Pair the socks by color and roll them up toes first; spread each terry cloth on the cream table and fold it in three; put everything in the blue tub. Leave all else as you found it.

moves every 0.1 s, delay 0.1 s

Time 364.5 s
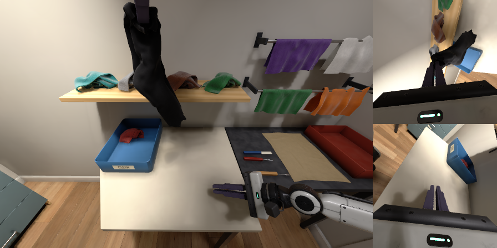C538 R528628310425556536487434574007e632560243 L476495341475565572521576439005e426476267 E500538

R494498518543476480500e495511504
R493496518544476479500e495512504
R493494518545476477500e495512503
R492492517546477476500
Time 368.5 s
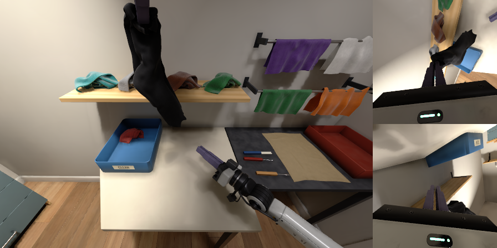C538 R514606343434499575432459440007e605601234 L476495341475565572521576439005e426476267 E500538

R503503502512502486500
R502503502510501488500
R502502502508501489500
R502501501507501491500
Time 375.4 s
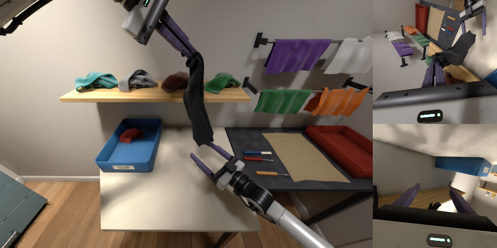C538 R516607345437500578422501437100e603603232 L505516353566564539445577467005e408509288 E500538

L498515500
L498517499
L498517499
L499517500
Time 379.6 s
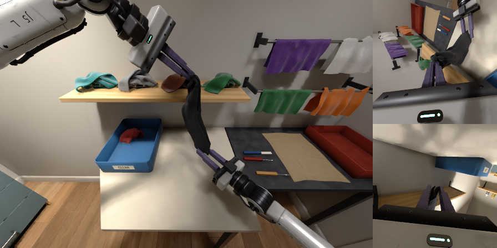C538 R516607345437500578422501437021e603603232 L504531353566565539444576467005e402516288 E500538

R500500500500500500494
hold
R500500500500500500494
hold
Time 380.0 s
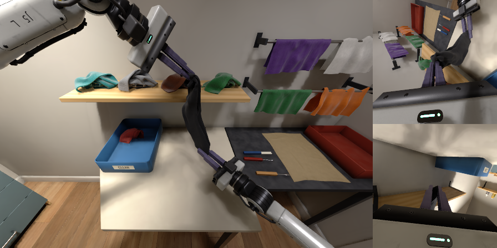C538 R516608345437500578422501437009e603603232 L504531353566565539444576467005e402516288 E500538

R500500500500500500497
hold
R500500500500500500497
hold
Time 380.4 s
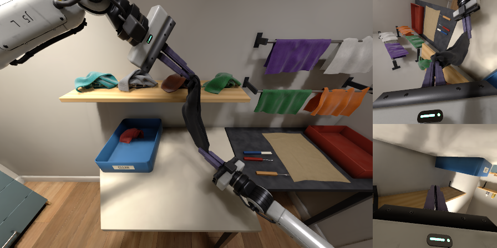C538 R516608345437500578422502437004e603603232 L504531353566565539444576467005e402516288 E500538

hold
R500500500500500500504
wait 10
L505500496500499500500
L511499491
L517498486501498500500
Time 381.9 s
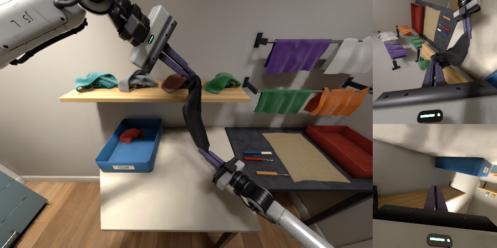C538 R516608345437500578422502437004e603603232 L506531352566565539445576467005e403516288 E500538

L521498483501497500500
L522499481500496500500
L523500481500497500500e511485499
L523500481500497500500
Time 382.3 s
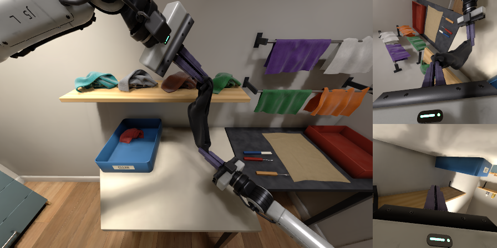C538 R516607345437500578422502437004e603603232 L515530344563564543446577464005e406512288 E500538

L523500481500496500500
L523501481500496500500
L522503482500497500500
L517503486500497500500
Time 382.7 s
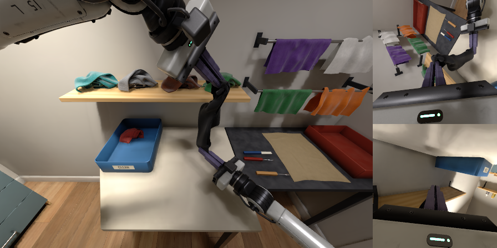C538 R516607345437500578422502437004e603603232 L525530336561564547448576461005e412505288 E500538

L512502490
L506501494
L502500498500500500500
hold
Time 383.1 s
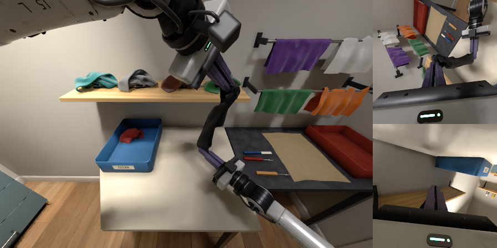C538 R516607345437500578422502437004e603603232 L529531332559565548449576460005e416503288 E500538

hold
L500500500
hold
hold
R500500500494500507500 L501500500500500499500
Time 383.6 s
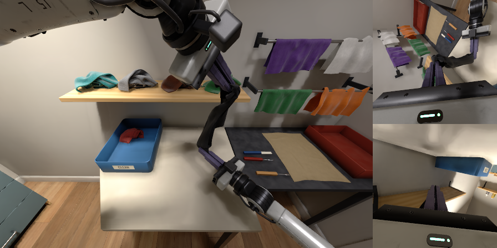C538 R516607345437500578422502437004e603603232 L529531332559565548449576460005e416502288 E500538

R500500500487500516500 L501501501
R500500500480500524500 L501501501
R500501500475500530500 L500502500
R500500500474500533500 L500503500
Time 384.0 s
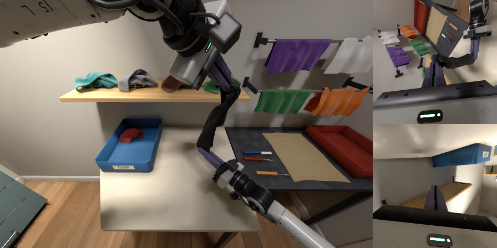C538 R516607345437500578427466441004e603603232 L530531333560564548450577460005e416503288 E500538

R500500500473500533500 L500503500
R499500500473500533500 L500503500
R500500500473500533500 L500503500
R500500500473500534500 L500503500
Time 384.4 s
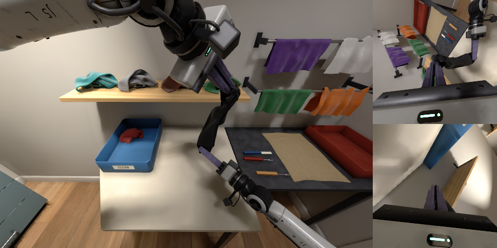C538 R516607345437500578459415467004e603603232 L530533332560564548450577460005e416503289 E500538

R500500500473500534500 L500504500
R500500500473500533500 L500505500
R500500500473500533500 L500505500
R500500500473500533500 L500506499
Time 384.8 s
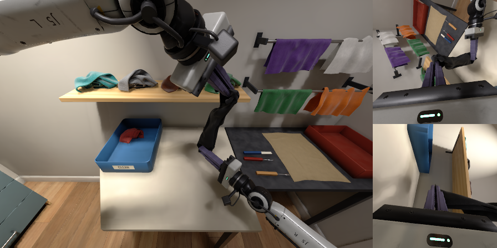C538 R516607345437500578508401507004e603603232 L530535333560564548450577460005e416504289 E500538

R500500500473500533500 L500506499
R499500500473500533500e508493507 L500506500
R499500500473500533500e517485516 L500507500
R501501501473500533500e517484516 L500507500
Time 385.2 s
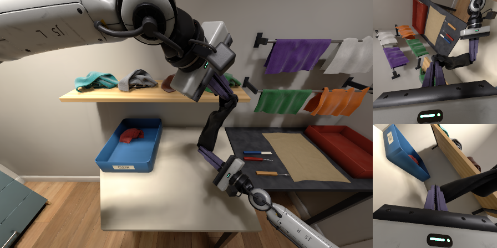C538 R516607344437500578554428543004e605602233 L530538332560564548450577460005e416505289 E500538

R501500500473500534500 L500507500
R500500500473500533500 L500506500
R499500500473500533500e482517483 L500506500
R500500500474500533500 L500506500
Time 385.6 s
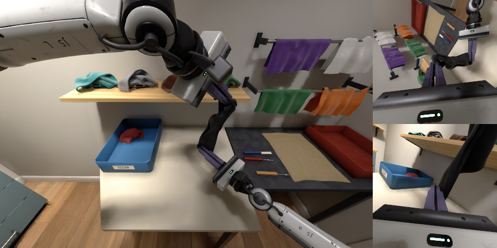C538 R516607345437500578577485562004e608599236 L530541333560564548450577460005e415506290 E500538

R501501499473501533500 L500506500
R500500500473501533500 L501506500
R501501501473500533500 L501507500
R500501500473500534500 L500507499
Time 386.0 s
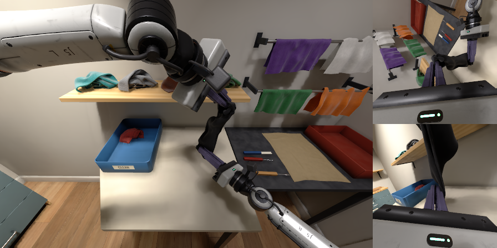C538 R516607344437500578568548555004e604602233 L530544333560564548450577460005e415508290 E500538

R500500500473500534500 L499506499
R500500500473500533500 L500506500
R500500500473500533500 L500506500
R500500500473500533500 L500506500
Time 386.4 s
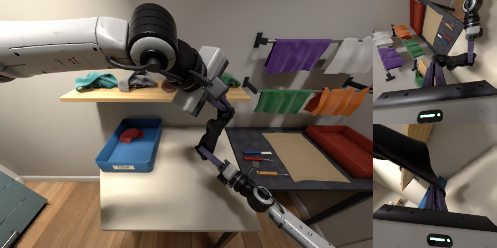C538 R516607345437500578530592525004e603603232 L530547332560564548450577460005e415509291 E500538

R500500500473500533500 L500506500
R500501500473500533500 L500507500
R500501500473500534500 L500507500
R500500500473500534500 L500506500e500500500
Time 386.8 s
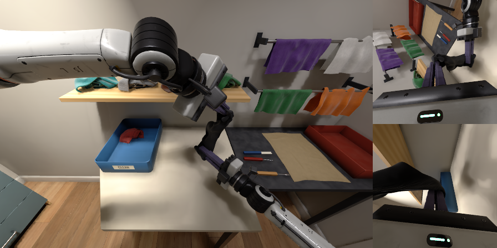C538 R516607344437500578480597484004e603603232 L530550332560564548450577460005e415510291 E500538

R500500500473500533500 L500506500e500500500
R500500500473500533500 L500506500e500501500
R500500500472500533500 L500506500
R499500500472500533500 L500506500
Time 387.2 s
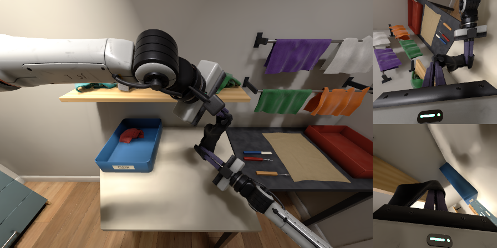C538 R516607344437500578438560450004e603603232 L530553333560564548450577460005e415511292 E500538

R499501500473500533500 L500506499
R500501500473500534500 L500507499
R501500500474500533500 L500507500
R500500500478500527500 L500505500
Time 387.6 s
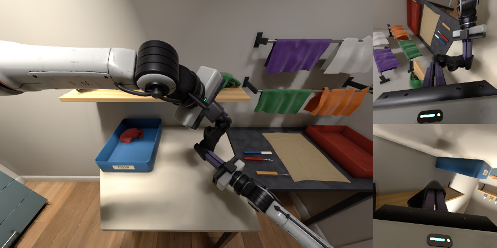C538 R516607344437500578422498437004e603603232 L530556332560564548450577460005e415512292 E500538

R500501500484500520500 L500504500
R500501500491500511500
hold
hold
